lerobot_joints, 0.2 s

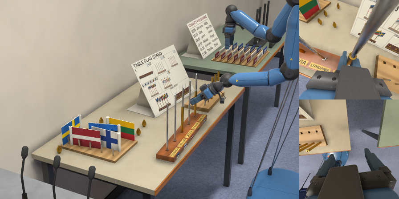R joints 20 21 95 0 -115 -20, 519 -373 1033, 0 0 -100, 0 -100 0, 94. L joints 1 -7 86 -14 -29 17, 553 251 885, 78 13 -62, 16 -99 -1, 17. Torso joints 817. Base. Camera -108 2367 1865, 36 -84 -40, -92 -39 -1
{"right_j1.pos": 19.7, "right_j2.pos": 20.6, "right_j3.pos": 94.7, "right_j4.pos": 0.0, "right_j5.pos": -115.2, "right_j6.pos": -19.7, "right_grip.pos": 100, "left_j1.pos": 1.2, "left_j2.pos": -6.7, "left_j3.pos": 86.4, "left_j4.pos": -13.8, "left_j5.pos": -28.7, "left_j6.pos": 16.5, "left_grip.pos": 18, "t1.pos": 816.7, "forward.pos": 0.0, "left.pos": 0.0, "turn_left.pos": 0.0}

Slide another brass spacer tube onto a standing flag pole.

{"right_j1.pos": 19.8, "right_j2.pos": 20.6, "right_j3.pos": 94.8, "right_j4.pos": 0.0, "right_j5.pos": -115.2, "right_j6.pos": -19.7, "right_grip.pos": 100, "left_j1.pos": 1.2, "left_j2.pos": -6.3, "left_j3.pos": 84.5, "left_j4.pos": -14.4, "left_j5.pos": -27.3, "left_j6.pos": 17.3, "left_grip.pos": 0, "t1.pos": 816.7, "forward.pos": 0.1, "left.pos": -0.1, "turn_left.pos": 0.0}
